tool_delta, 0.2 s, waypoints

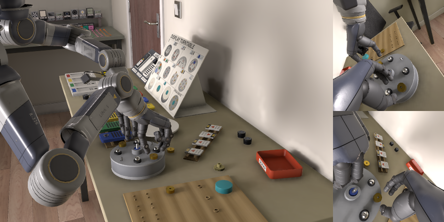R -45 505 1012, 0 100 0, 85 0 53, 29, tips 15 25 124, 24 69 126, 6 68 125, -10 41 64, -22 39 58. L -134 504 1115, 0 100 0, -50 0 87, 29, tips 15 -25 124, 24 -69 126, 6 -68 125, -10 -41 65, -21 -39 58. Base. Camera 596, -1 36 93, 100 2 0

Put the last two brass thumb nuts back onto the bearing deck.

R466496492500500486501t500500500i500502500m500499500r500500501l501500502 L458492493500500485499t499499500i500501500m500501500r500500501l500500502 B500501500
